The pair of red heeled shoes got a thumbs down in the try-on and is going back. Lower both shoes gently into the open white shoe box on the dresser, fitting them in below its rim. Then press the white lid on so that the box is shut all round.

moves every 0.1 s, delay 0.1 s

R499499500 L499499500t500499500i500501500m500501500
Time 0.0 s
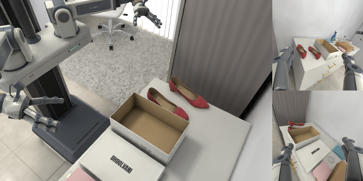C548 R440630347592539507521467408126t500425646i512574647m488574647e377612366 L519644503531522407410475464126t500575645i512426647m488426647e478631549

L502501496501499500500t500491500i500509500m500509500
L506503490503498501500t500488500i500512500m500512500
L511508480505497502500t500489500i500511500m500511500
L518513469508496503500t500492500i500511500m500511500
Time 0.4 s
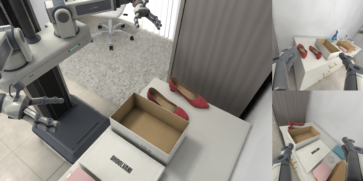C548 R440630347592539507521467408126t500425646i512574647m488574647e377612366 L521645499532526409411475462112t500565646i512436647m488436647e478630547

L521516462510494504500t500493500i500511500m500511500
L521517458511493504500t500494500i500511500m500511500
L519518456512493503500t500494500i500510500m500510500
L517519454513492504500t500494500i500504500m500504500
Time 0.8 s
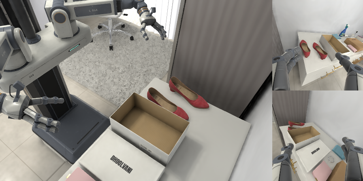C548 R440630347592539507521467408126t500425646i512574647m488574647e377612366 L531653483537540416416476451091t500557646i512449647m488449647e483629532

L513519453513492504500t500493500i500504500m500504500
L508518452514492504500t500501500i500501500m500501500
L502518451514491505500t500494500i500509499m500509499
L496518451514491505500t500498500i500501500m500501500
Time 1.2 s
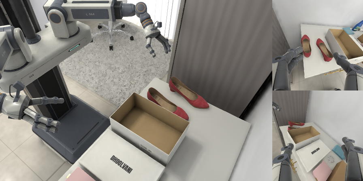C548 R440630347592539507521467408126t500425646i512574647m488574647e377612366 L536662462543558431424482438082t500552646i512453647m488453647e485628510

L489517452515491504500i500501500m500501500
L482516454515491504500t500498499i500497500m500497500
L479518457514492505500
L480523460513492505500
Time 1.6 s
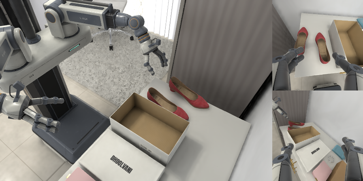C548 R440630347592539507521467408126t500425646i512574647m488574647e377612366 L531671442546574451434492425076t500548646i512455647m488455647e481627485

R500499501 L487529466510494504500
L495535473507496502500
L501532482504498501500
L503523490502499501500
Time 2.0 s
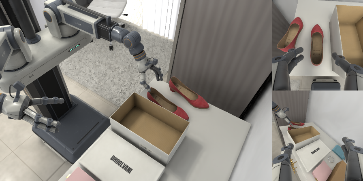C548 R440630347592539507521467408126t500425646i512574647m488574647e377612367 L527685428545582466440500420076t500547645i512454646m488454646e478633465

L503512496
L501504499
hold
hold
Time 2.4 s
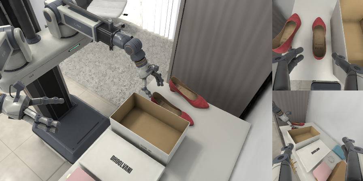C548 R440630347592539507521467408126t500425646i512574647m488574647e377612366 L528690426545583467441500419076t500547645i512454646m488454646e480638461

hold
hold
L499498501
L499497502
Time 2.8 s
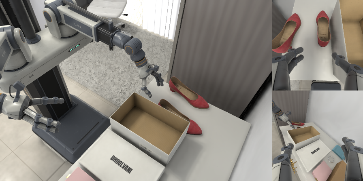C548 R440630347592539507521467408126t500425646i512574647m488574647e377612366 L528690426545583467441500420076t500547645i512454646m488454646e480638461

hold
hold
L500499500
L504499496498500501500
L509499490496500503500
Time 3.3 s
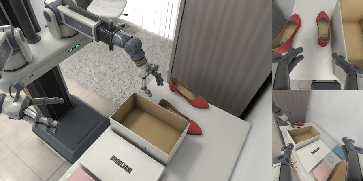C548 R440630347592539507521467408126t500425646i512574647m488574647e377612366 L528689426545583467441500420076t500547645i512454646m488454646e480637461

L516499483493500505500
L522498476491500507500
L525498473490500508500
L524498473489500507500
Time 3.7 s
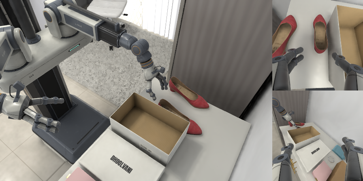C548 R440630347592539507521467408126t500425646i512574647m488574647e377612366 L534689419539582459441488420076t500547645i512454646m488454646e490638458

L518499480491500505500
L512499488494500504500
L505498495
L501498499
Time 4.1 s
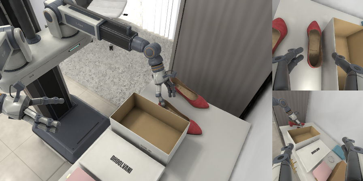C548 R440630347592539507521467408126t500425646i512574647m488574647e377612366 L542689409532580449443473422076t500547645i512454646m488454646e502639454

hold
hold
L500504500499500500500t500499500i500501500m500501500
L501511500498500501500t500494500i500504500m500504500
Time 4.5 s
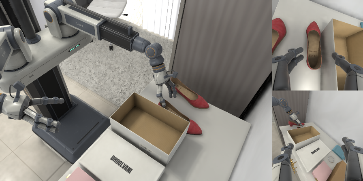C548 R440630347592539507521467408126t500425646i512574647m488574647e377612366 L543689409531580448443472423076t500547645i512454646m488454646e502639454

L503519500497500502500t500499500i500501500m500501500
L503525500497500503500t500492500i500506500m500506500
L502525500497499502500t500498500i500503500m500503500
L501521501498499501500t500491500i500507500m500507500
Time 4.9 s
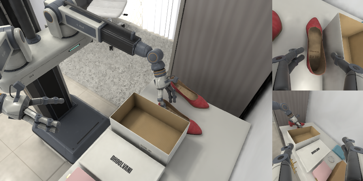C548 R440630347592539507521467408126t500425646i512574647m488574647e377612366 L544699408529578445444467424067t500542645i512458646m488458646e505646454

L501513501t500501500i500501500m500501500
L500507501
Lt500504500i500498500m500498500
hold
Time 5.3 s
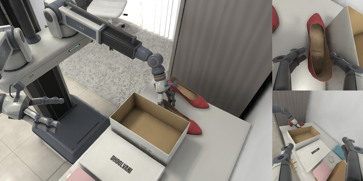C548 R440630347592539507521467408126t500425646i512574647m488574647e377612366 L544704408529578444445466424064t500542645i512460646m488460646e506652455

Lt500500501i500504500m500504500
Li500512500m500512500
Li500512500m500512500
Li500512500m500512500
Lt500495499i500501500m500501500
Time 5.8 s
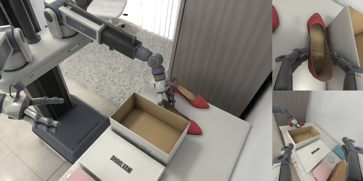C548 R440630347592539507521467408126t500425646i512574647m488574647e377612366 L544704408529578444445466424057t500542646i512468647m488468647e506653455

Lt500483497i500508498m500508498
Lt500471493i500515495m500517495
Lt500467490i500522492m500523492
Lt500469491m500524492
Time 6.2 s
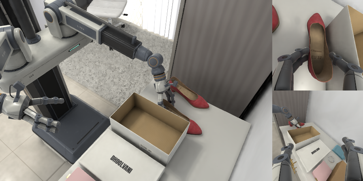C548 R440630347592539507521467408126t500425646i512574647m488574647e377612366 L544704408529578445445466424050t500538645i512472646m488470647e506653455

Lt500467490i500524492m500527491
hold
Lm500526492
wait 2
L500494501
L500487501
L499473500
L499460500
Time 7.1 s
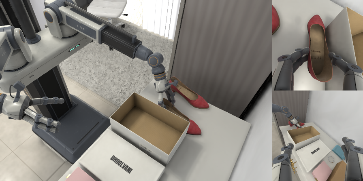C548 R440630347592539507521467408126t500425646i512574647m488574647e377612366 L545702408529578445445466424049t500538645i512472646m488470646e506651455

L499450501
L499445501
L497446499499500500500
L493451496
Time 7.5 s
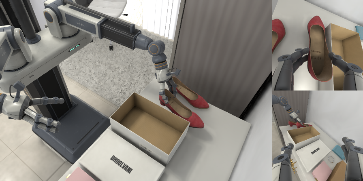C548 R440630347592539507521467408126t500425646i512574647m488574647e377612366 L544683408529578445445466424049t500538645i512472646m488470646e505634455

L481463490499501500500
L469477483500502500500
L460490477500503499500
L455497475499503499500
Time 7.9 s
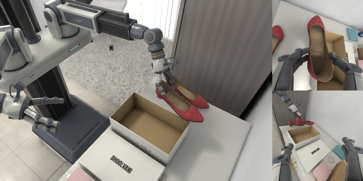C548 R440630347592539507521467408126t500425646i512574647m488574647e377612366 L537667404527578444444466424049t500538645i512472646m488470646e499622452

L452500474499503500500
L453501474499503500500
L454501474499503500500
L458501477500503500500
